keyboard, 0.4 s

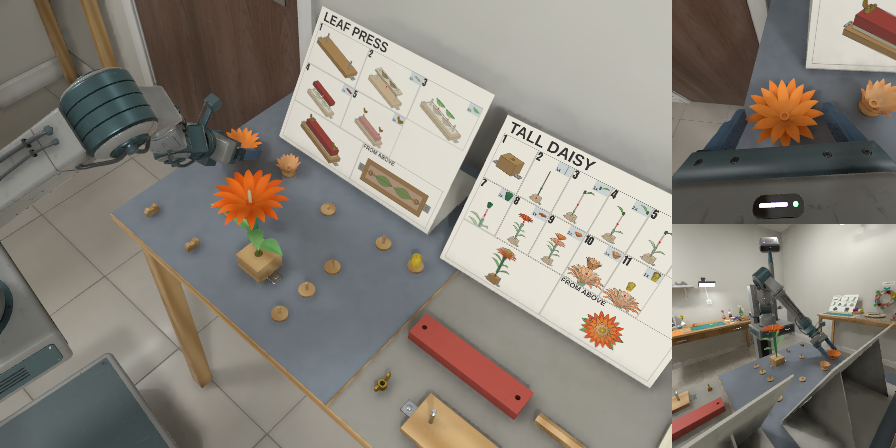R -212 956 998, 41 65 64, 84 0 -54, 96. Camera 1793, 0 78 63, 100 0 0

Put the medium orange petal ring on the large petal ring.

> d3 r50 s8 e1 x6
